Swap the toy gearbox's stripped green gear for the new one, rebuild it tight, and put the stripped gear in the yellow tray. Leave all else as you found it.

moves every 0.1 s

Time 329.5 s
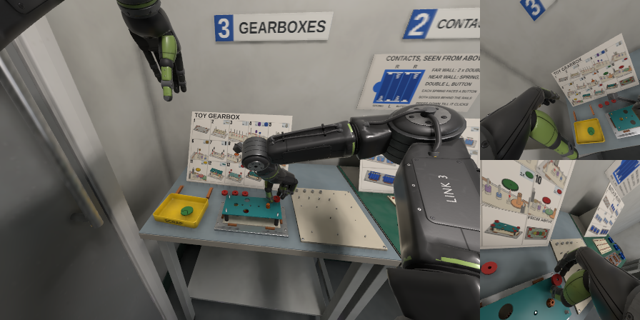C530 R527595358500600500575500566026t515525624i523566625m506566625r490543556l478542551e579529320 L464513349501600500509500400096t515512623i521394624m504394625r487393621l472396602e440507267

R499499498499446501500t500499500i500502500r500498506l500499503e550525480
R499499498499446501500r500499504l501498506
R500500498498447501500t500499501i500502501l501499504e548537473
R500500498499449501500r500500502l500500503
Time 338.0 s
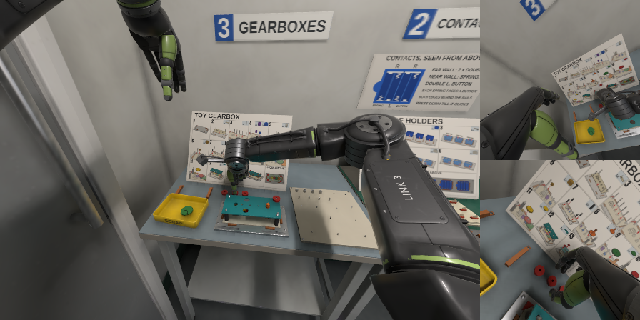C530 R492602380500600500495500600039t515520624i524574625m506574625r490540566l479540559e563534328 L464513349501600500509500400096t515512623i521394624m504394625r487393621l472396602e440507267

R500507498
hold
hold
R500501499
R500504498
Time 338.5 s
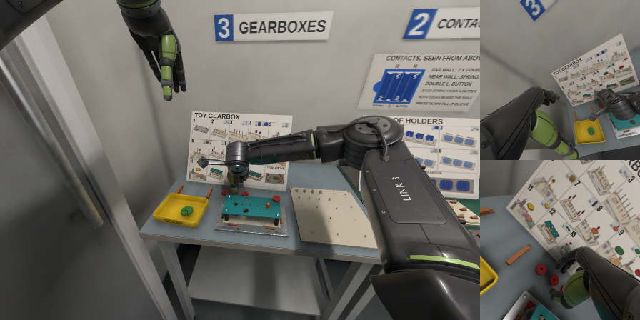C530 R492604380500600500496500600039t515520624i524574625m506574625r490540566l479540559e564535328 L464513349501600500509500400096t515512623i521394624m504394625r487393621l472396602e440507267

R500505498
R500505498
R500505498
R499505498
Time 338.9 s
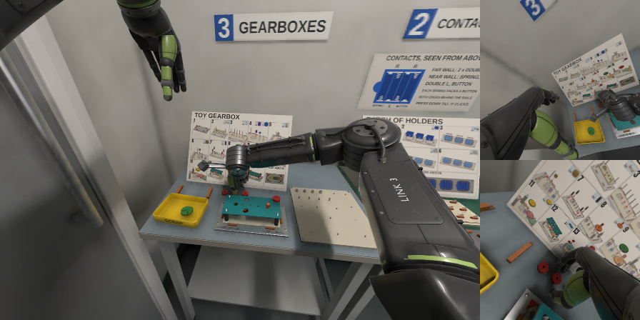C530 R493607379500600500496500600039t515520624i524574625m506574625r490540566l479540559e563537329 L464513349501600500509500400096t515512623i521394624m504394625r487393621l472396602e440507267

R499502499
hold
hold
hold
Rt500511500i500489500m500488500
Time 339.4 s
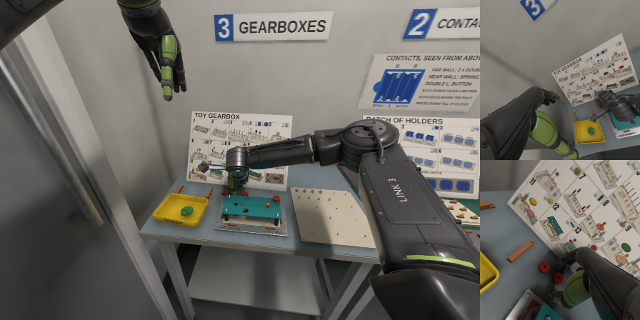C530 R492608379500600500496500600038t515520624i524573625m506573625r490540566l479540559e563537329 L464513349501600500509500400096t515512623i521394624m504394625r487393621l472396602e440507267

hold
Rt500508500i500492500m500493500
Rt501505499i499497499m500498499
Rt501511497i499496499m500495498r500500497l500500498
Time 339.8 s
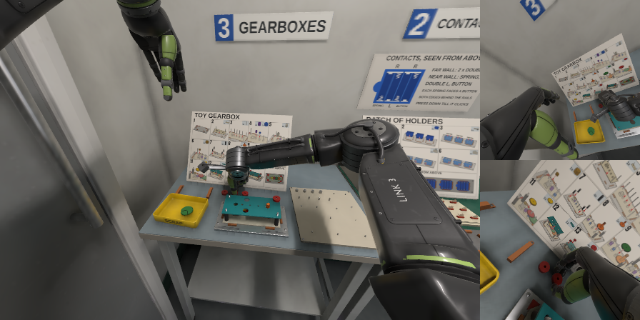C530 R492608379500600500496500600019t515530624i524564625m506564625r490540566l479540559e563537329 L464513349501600500509500400096t515512623i521394624m504394625r487393621l472396602e440507267

Rt502515496i499494498m500493497
R500498499t501513496i499493498r500500497l501500497
R500496499t501514496i499491498m500492497r500500497
R500491499t501515496m499491497l501501498e499495499
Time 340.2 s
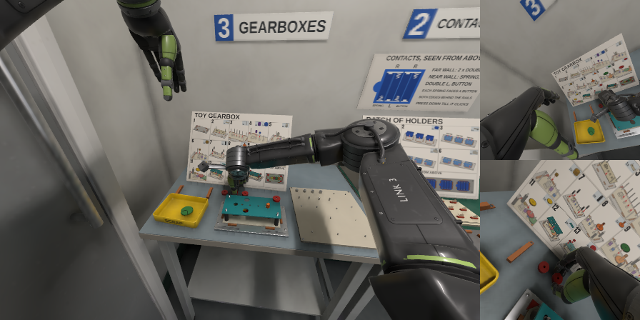C530 R492607379500600500496500600017t515531624i524563625m506564625r490540562l479540556e563537329 L464513349501600500509500400096t515512623i521394624m504394625r487393621l472396602e440507267

R499485498r500500497l500500498e499492498
R499482498500497500500t501516495i499492497l500500498e502492497
R499483499500494500500t501517494m500492497r500501497l500500498
R500483499500485500500i498492497l500501498
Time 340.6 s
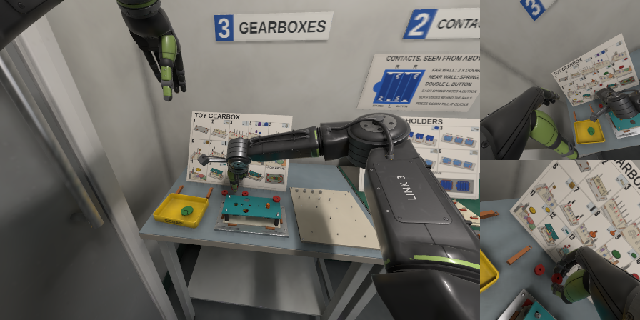C530 R492600379500600500489500599016t515531624i524563625m506563625r490540559l479540553e565534327 L464513349501600500509500400096t515512623i521394624m504394625r487393621l472396602e440507267

R499484498499473500500r500501498l500501498
R499485497499465500500t501517494i498491497m500491496r500501498
R499486496499462500500t501519494i499490497l500501499
R498486495499460500500t501520493m500490496r500501499e517508496
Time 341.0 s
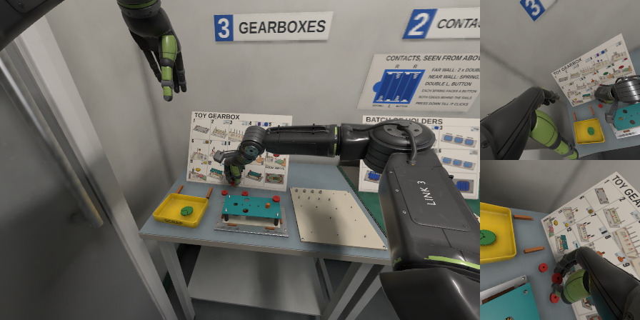C530 R492595378501600500447500585017t515531624i524563625m506563625r490541557l478541551e574536325 L464513349501600500509500400096t515512623i521394624m504394625r487393621l472396602e440507267

R498486494499460501500r499502499
R498487492499459501500e505520504
R498489489499457500500e500524506
R498489486499455500500e491518508
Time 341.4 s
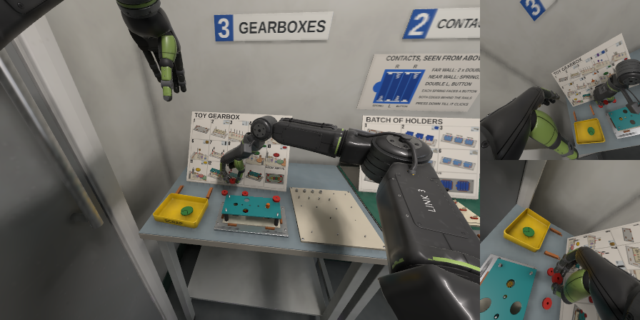C530 R492589375501600500405501531016t515531624i524562625m506563625r490543556l478542551e577543326 L464513349501600500509500400096t515512623i521394624m504394625r487393621l472396602e440507267

R496491483499454501500e484513509
R495495480499454501500e478509510
R496498480499454500500
R497499483499456500500
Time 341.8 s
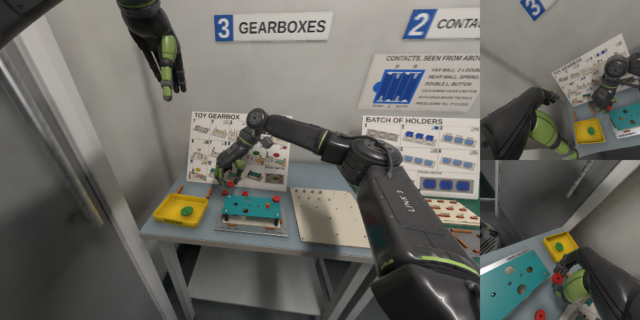C530 R490588367500600501407500464016t515531624i524562625m506563625r490543556l478542551e568547330 L464513349501600500509500400096t515512623i521394624m504394625r487393621l472396602e439507267

R498501486499461500500
R498503488499466500500
R498504491499471499500e471501504
R499506492499474499500e473498503
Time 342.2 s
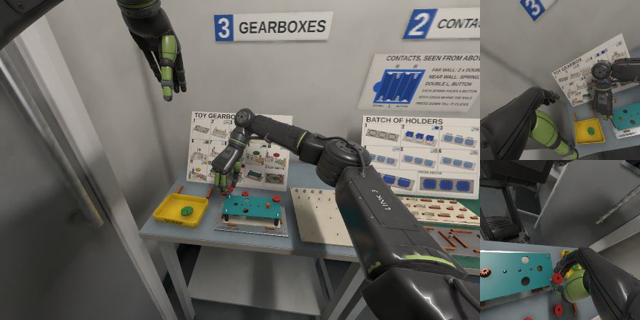C530 R489590363500600500435500424016t515531624i524562625m506563625r490543556l478542551e556550332 L464513349501600500509500400096t515512623i521394624m504394625r487393621l472396602e440507267

R499506495500481500500e480498502
R499506497500489500500e488502501
R500503498500495499500
R500501499500498499500
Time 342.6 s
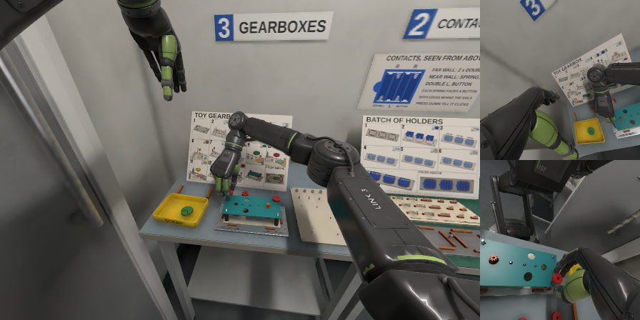C530 R489592362500600500447500415016t515531624i524562625m506563625r490543556l478542551e551550333 L464513349501600500509500400096t515512623i521394624m504394625r487393621l472396602e440507267

R500499499
hold
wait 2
R499500499
R498501500
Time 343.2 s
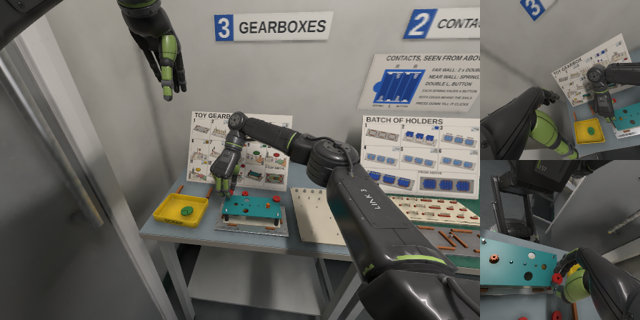C530 R489593362501600500447500415016t515531624i524562625m506563625r490543556l478542551e550550333 L464513349501600500509500400096t515512623i521394624m504394625r487393621l472396602e440507267

R498501499
R499501499
hold
R500500499
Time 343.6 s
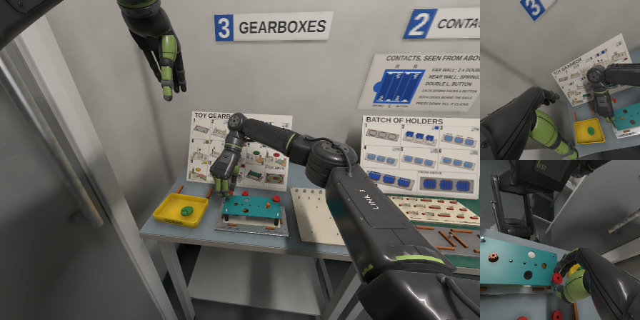C530 R489593363501600500447500415016t515531624i524563625m506563625r490543556l478542551e550550333 L464513349501600500509500400096t515512623i521394624m504394625r487393621l472396602e440507267

R499500498
R499500498
R500500499
R500501499
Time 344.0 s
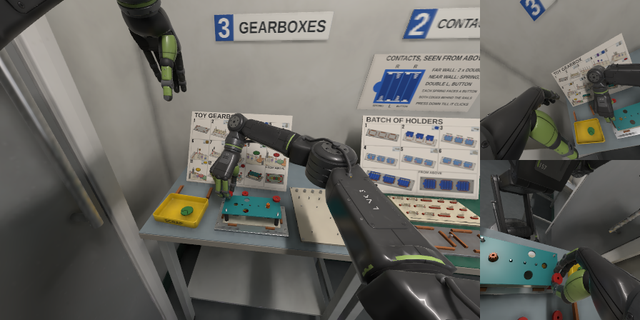C530 R489594363501600500447500415016t515531624i524563625m506563625r490543556l478542551e550550333 L464513349501600500509500400096t515512623i521394624m504394625r487393621l472396602e440507267

R500501499
R499501498
R499501498
hold
R499500499
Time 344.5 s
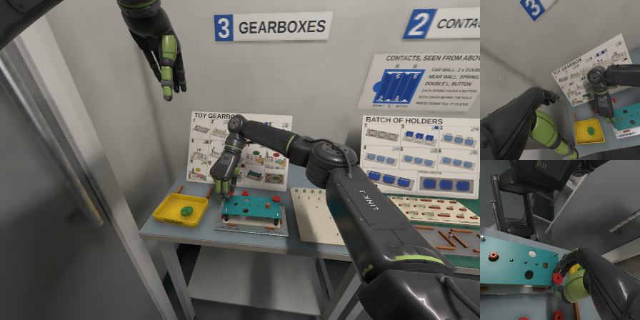C530 R489595363501600500447500415016t515531624i524562625m506563625r490543556l478542551e550551333 L464513349501600500509500400096t515512623i521394624m504394625r487393621l472396602e440507267

hold
hold
R500500498501507500500
R500500497501516500500t501518494m500491496
R500500497501532500500e538499495
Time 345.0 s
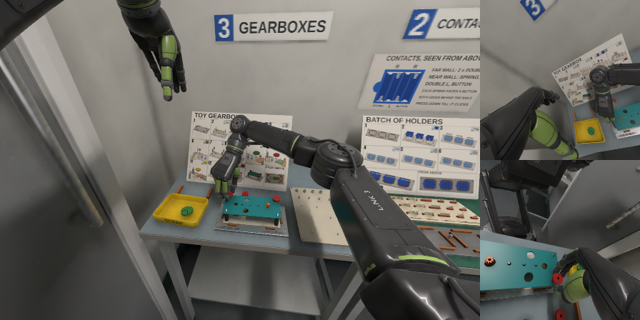C530 R489595362500600500438501421016t514531624i524562625m506562625r490543556l478542551e554551333 L464513349501600500509500400096t515512623i521394624m504394625r487393621l472396602e440507267

R500501497501547500500
R501502497501553500500t502518494i498493498m500492497e551493487
R501502497501553500500
R500502497501549500500e533484485
